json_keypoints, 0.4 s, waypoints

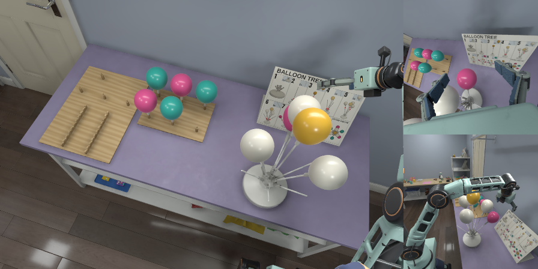R 685 119 470, 40 40 -83, 46 -87 -20, 124. Base. Camera -66 410 1225, 48 11 -87, 30 -95 5
{"arm": {"points": [636.9, 71.4, 569.3, 652.0, 181.6, 484.2, 717.8, 56.2, 455.9]}, "base": [0.0, 0.0, 0.000]}

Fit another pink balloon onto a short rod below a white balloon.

{"arm": {"points": [636.8, 71.9, 569.0, 651.8, 182.3, 483.9, 717.7, 56.3, 455.6]}, "base": [0.0, 35.8, 0.002]}
